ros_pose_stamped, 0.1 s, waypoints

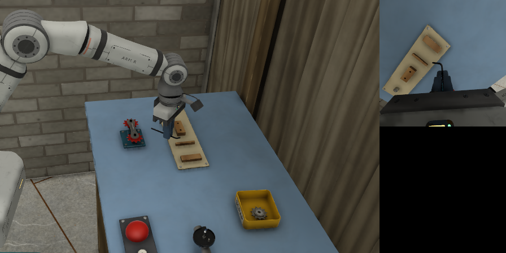R 617 134 94, 2 1 -100, -52 -86 -2, 3. Camera 529 -864 910, 12 78 -61, 99 -7 11
pose: {position: {x: 0.6168, y: 0.1335, z: 0.0938}, orientation: {x: -0.963, y: 0.268, z: -0.008, w: 0.008}}
gripper: {position: 0.0033}

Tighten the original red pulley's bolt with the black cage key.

pose: {position: {x: 0.5936, y: 0.1344, z: 0.1023}, orientation: {x: -0.989, y: 0.099, z: 0.007, w: -0.107}}
gripper: {position: 0.0002}
